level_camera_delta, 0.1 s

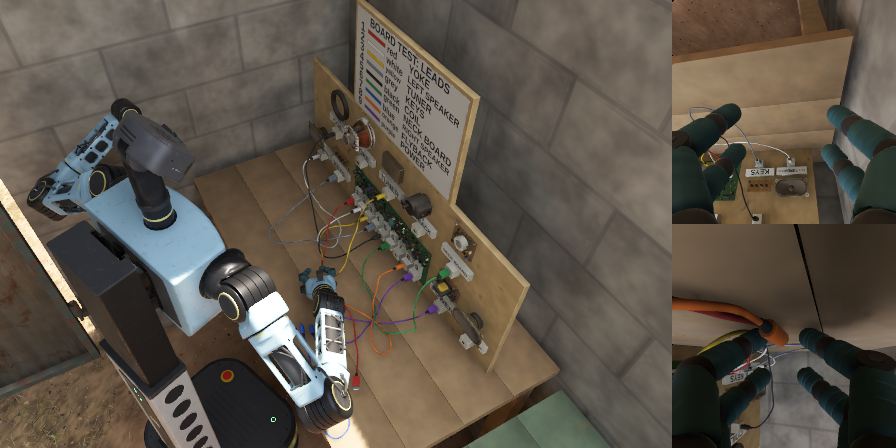R -59 1289 940, -17 54 83, -98 0 -21, 23, tips 19 -19 131, 19 19 131, -19 19 131, -19 -19 131. L -479 1119 1261, 45 88 15, -31 0 95, 65, tips 18 41 131, 19 -41 131, -19 -41 131, -19 41 131. Base. Camera 1318, 0 75 66, 100 0 0

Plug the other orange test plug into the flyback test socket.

R502502499501493501499t500501499i500500500m500500500r500499500 L500500500500500500501t500500500i500500500m500500500r500500500 B500500500
